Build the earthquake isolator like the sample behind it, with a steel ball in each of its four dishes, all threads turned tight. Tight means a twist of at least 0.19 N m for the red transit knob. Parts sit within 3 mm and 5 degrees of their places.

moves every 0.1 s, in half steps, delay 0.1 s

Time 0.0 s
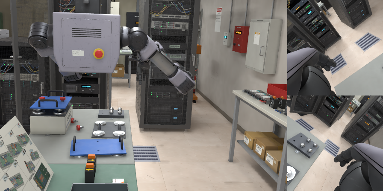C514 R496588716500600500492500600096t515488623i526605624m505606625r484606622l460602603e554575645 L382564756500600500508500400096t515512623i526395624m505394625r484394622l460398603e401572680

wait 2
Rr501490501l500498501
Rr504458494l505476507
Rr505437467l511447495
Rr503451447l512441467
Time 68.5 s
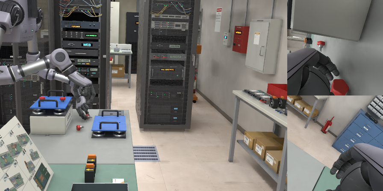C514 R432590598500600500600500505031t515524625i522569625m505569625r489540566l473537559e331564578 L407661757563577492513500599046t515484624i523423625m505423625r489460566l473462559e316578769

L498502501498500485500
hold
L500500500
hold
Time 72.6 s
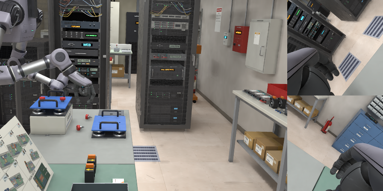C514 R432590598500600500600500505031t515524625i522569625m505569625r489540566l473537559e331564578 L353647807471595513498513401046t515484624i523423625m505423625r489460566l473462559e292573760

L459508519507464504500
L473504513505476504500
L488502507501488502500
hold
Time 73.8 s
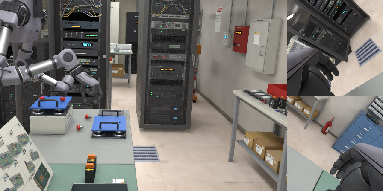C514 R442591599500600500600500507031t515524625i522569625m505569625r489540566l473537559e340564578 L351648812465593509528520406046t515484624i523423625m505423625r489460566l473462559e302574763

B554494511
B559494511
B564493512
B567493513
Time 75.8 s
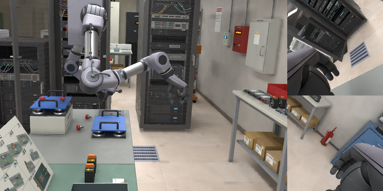C514 R541591610500600500598500519031t515524625i522569625m505569625r489540566l473537559e444564578 L424648809464593504540519410046t515484624i523423625m505423625r489460566l473462559e383574756

B490456508
B488449509
B487444509
B486439510
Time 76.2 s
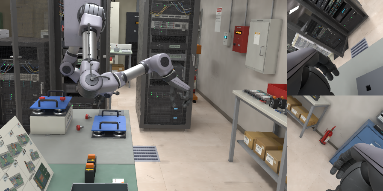C514 R543590592500600500598500522031t515524625i522569625m505569625r489540566l473537559e446564560 L420648789464593503542519411046t515484624i523423625m505423625r489460566l473462559e381574736

B485435511
B484433512
B484432512
B484432512
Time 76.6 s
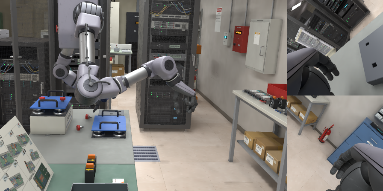C514 R545591568500600500597500525031t515524625i522569625m505569625r489540566l473537559e449564532 L415648760464593502545519413046t515484624i523423625m505423625r489460566l473462559e378574707

B485433512
B485436511
B486440510
B487445510
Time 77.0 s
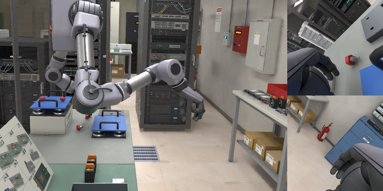C514 R548590542500600500596500528031t515524625i522569625m505569625r489540566l473537559e454564504 L412649730464593501548519414046t515484624i523423625m505423625r489460566l473462559e376574676

B488449509
B490457507
B491464506
B493472505
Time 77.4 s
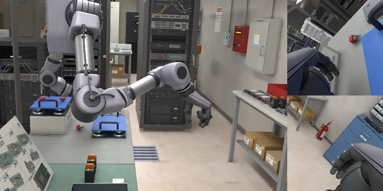C514 R551590524500600500595500531031t515524625i522569625m505569625r489540566l473537559e458564482 L410648709463593500550520416046t515484624i523423625m505423625r489460566l473462559e376574652

B495481504
B498490502
hold
hold
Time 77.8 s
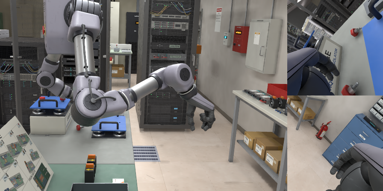C514 R552590518500600500595500532031t515524625i522569625m505569625r489540566l473537559e460564473 L410648701463593500551520416046t515484624i523423625m505423625r489460566l473462559e376574642

hold
hold
hold
hold
L488514498t500498500i500501500m500501500
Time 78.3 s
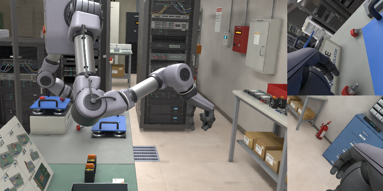C514 R552590519500600500595500532031t515524625i522569625m505569625r489540566l473537559e460564473 L410648702463593500551520416046t515484624i523423625m505423625r489460566l473462559e376574642

L478530496
L475542494
L482548497
L490542499
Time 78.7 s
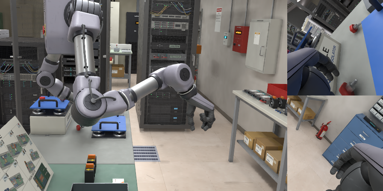C514 R552590518500600500595500532031t515524625i522569625m505569625r489540566l473537559e460564473 L406654701463593499551520416044t515483624i523423625m505424625r489460566l473462559e376574641

L498528499
L500512500
L500504500
hold
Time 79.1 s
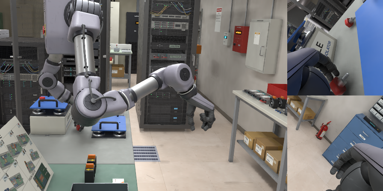C514 R552590518500600500595500532031t515524625i522569625m505569625r489540566l473537559e460564473 L405660701463593500551520416044t515482624i523424625m505424625r489460566l473462559e379575640

hold
Lt500499500i500502500m500502500
Lt500495500i499506500m500505500
Lt500492500i499509500m500508500
Lt499490500i499510500m500510500
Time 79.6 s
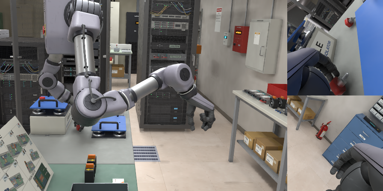C514 R552590519500600500595500532031t515524625i522569625m505569625r489540566l473537559e460564473 L405661701463593500551520416040t516481624i523426626m505426625r489460566l473462559e379575640

Lt499494500i499506500m500505500
Lt501494499i500504499m500503499
Lt503477493i499511496m500509495r500500498l500500498
Lt505463485i499519493m500516492r500500497
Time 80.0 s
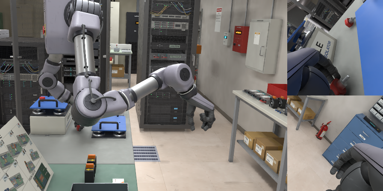C514 R552590519500600500595500532031t515524625i522569625m505569625r489540566l473537559e460564473 L405660701463593500551520416030t514477625i522432626m505432626r489460566l473462559e379575640

L500496500t505460483i498521493m500519492r500500497l500500497
L500482500t505460483i498523492m500520492r500500497
L501468496t505461483r500500497l500500498
L501454482500506500500r500500497l500500498
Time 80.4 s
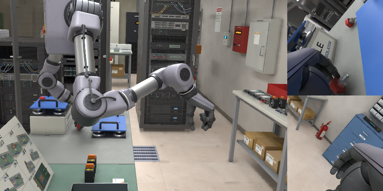C514 R552590518500600500595500532031t515524625i522569625m505569625r489540566l473537559e460564473 L405659700464593500551519416027t515474624i522432625m505433625r489460562l473462556e378575640

L503448463500514500500t504467487i498519494m500516494r500499497l500500498
L503464440500522500500t504470489i499518495m500515495r500499497l500499498
L505484426500526500500t505466486i498520493m500517493r500499497l500499498
L508496419500528500500t505463484i498522493m500519492r500499498l500499498
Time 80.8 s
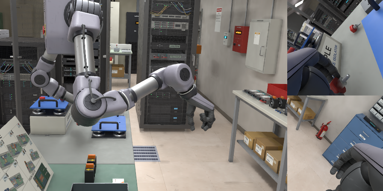C514 R552591519500600500595500532031t515524625i522569625m505569625r489540566l473537559e460564473 L405649693464593503542519412027t515474624i522432625m505432625r488459558l473462554e370572633

L508502417500530500500t506461482i498523492m500520491
L506512418500530500500r500499499l500499499
L505524426500526500500
L504538451500518500500
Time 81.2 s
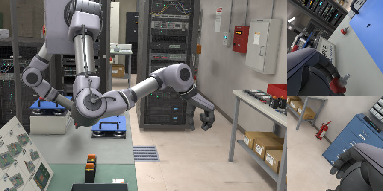C514 R552590518500600500595500532031t515524625i522569625m505569625r489540566l473537559e460564473 L407650676465593511522520405027t515474624i522432626m505432625r488458556l473461552e367568614

L501546475501510498500
L500540492t505464485i498522493m500519492l500499499
L501528498t505463484i498522492
L502514501t505464485
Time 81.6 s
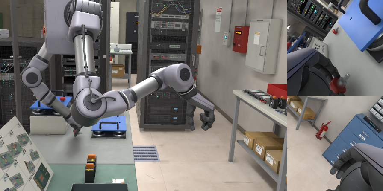C514 R552590519500600500595500532031t515524625i522569625m505569625r489540566l473537559e460564473 L407658669466593514514520403027t515474624i522432626m505432625r488457556l472460551e369568609

Lt504472490i499518495m500515494
Li499517495
hold
L499500502t503478493i499513496m500511496
